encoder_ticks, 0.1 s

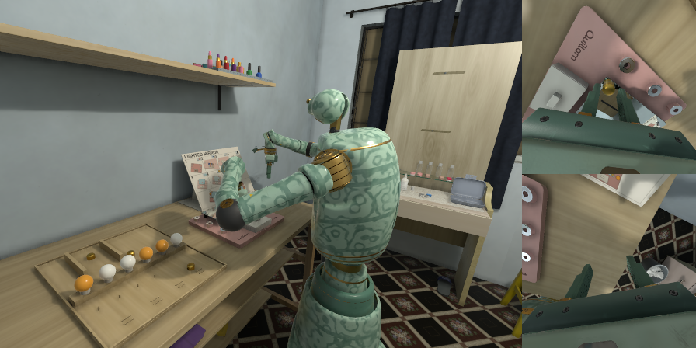R joints 80 62 -58 117 135 -134 81, 457 -305 144, 0 -1 -100, 34 -94 1, 62. L joints 73 35 -65 113 120 -134 -140, 464 144 67, 0 0 -100, 98 18 0, 30. Torso joints 232. Base. Camera 66 972 500, 31 -91 -26, -94 -34 5
2957,2750,1391,3382,3582,527,2974,62,2883,2441,1314,3332,3412,520,456,30,232,0,0,2048

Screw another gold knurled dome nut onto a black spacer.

2957,2750,1391,3382,3582,527,2974,62,2940,2453,1272,3334,3433,558,642,30,232,0,0,2048
